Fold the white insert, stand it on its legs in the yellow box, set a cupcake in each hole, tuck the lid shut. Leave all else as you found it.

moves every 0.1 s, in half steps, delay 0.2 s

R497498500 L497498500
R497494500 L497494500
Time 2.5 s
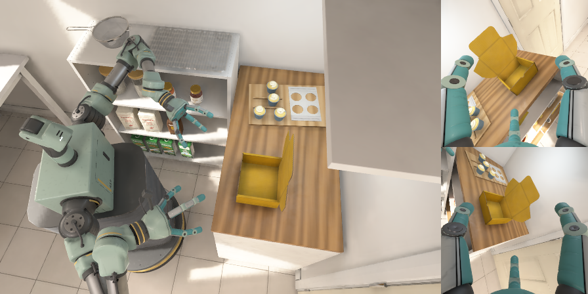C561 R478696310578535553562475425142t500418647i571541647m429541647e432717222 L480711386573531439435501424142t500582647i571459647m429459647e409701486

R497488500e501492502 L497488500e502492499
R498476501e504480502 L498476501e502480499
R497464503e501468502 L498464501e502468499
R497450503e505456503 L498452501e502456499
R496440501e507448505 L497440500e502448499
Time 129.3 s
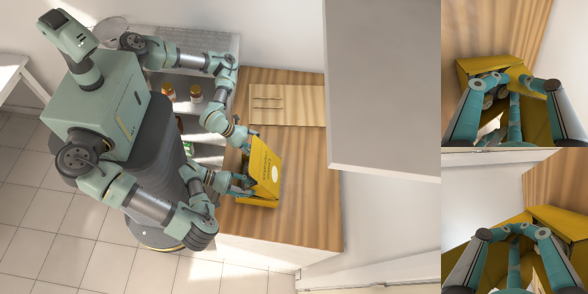C561 R528742337595521476498580560000t500492646i507501645m492504647e482694292 L534739382571570489564443552021t500517646i517490646m485491646e503700457

L480480504i497503500
L464464506
L453452515
L459452541
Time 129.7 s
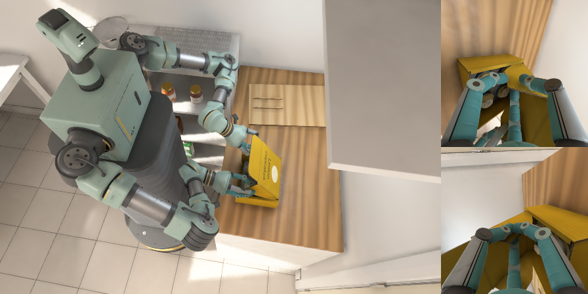C561 R528742337595521476498580560000t500492646i507501645m492504647e482694292 L533738382571570489564443552021t500518646i517489647m484491646e503700457

L476460574501500502500t500505500i504498500m496497500
L498472602499498508500t500514500i511494500m488493500
L517476613498494517500t500521500i518490500m482490500
L531458594497490528500t500525500i522487500m478487500
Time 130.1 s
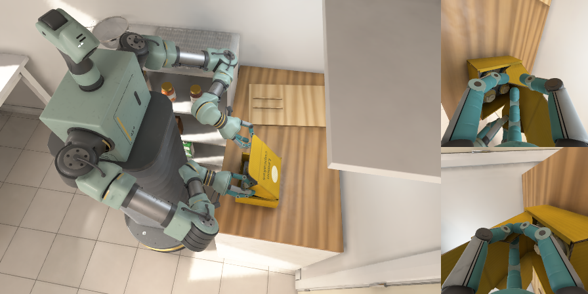C561 R528742337595521476498580560000t500492646i507500645m492504647e482694292 L528732389571570489564443552025t500521646i518490646m483490646e503699461

L535430559496486537500t500519500i518490500m482490500
L536400512495484541500
L531384475495484541500i505497500
L526380443496484539500
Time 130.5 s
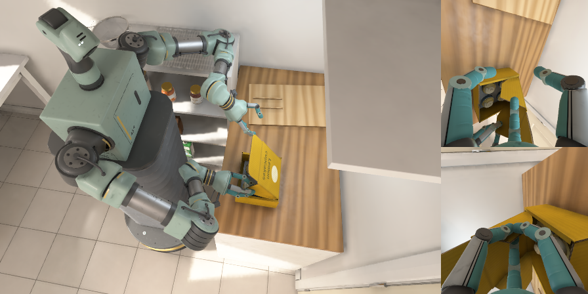C561 R528742337595521475498580560000t500492646i507501645m492504647e482694292 L532725403560579491569454556077t500548647i540477647m460477647e500688476

L522388420499484540500m499499500
L518410400499484540500
L519436384500482541500e547426365
L517464372500482538500e539456352
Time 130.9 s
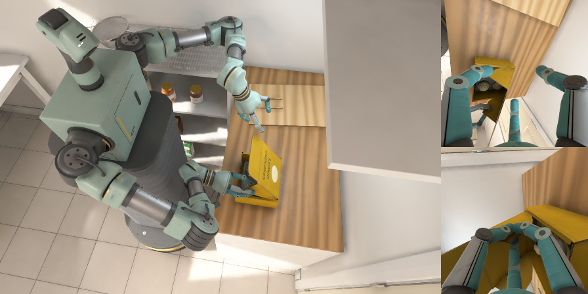C561 R528742337595521475498580560000t500492646i507500645m492504647e482695292 L537709395543590494572470563083t500550646i543475647m457475646e509669469

L516484365502482537500
Rt500515492i484494490m517486487 L514498362501484536500
Rt500514493i485495491m516487489 L512504363502484534500
L512508369501484533500
